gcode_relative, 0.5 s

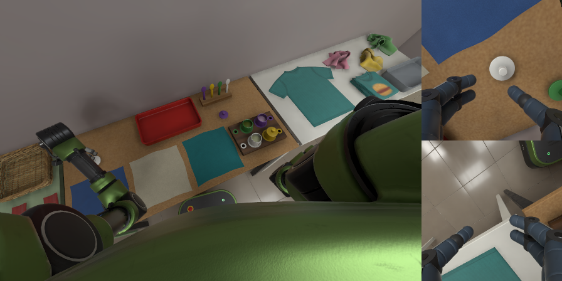R 223 -656 164, 0 0 -100, 32 95 0, 50, tips 0 -34 146, 12 33 147, -12 33 147. L 472 488 102, -1 -1 -100, 44 90 -1, 43, tips 0 31 145, 12 -29 146, -12 -29 146. Base. Camera 91 -15 795, 40 -10 -91, -25 -97 0

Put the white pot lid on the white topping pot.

T1 G91 G1 X0.0 Y0.0 Z0.0 A0.0 B0.0 C0.0 S49.6
T2 G91 G1 X2.8 Y15.6 Z-25.4
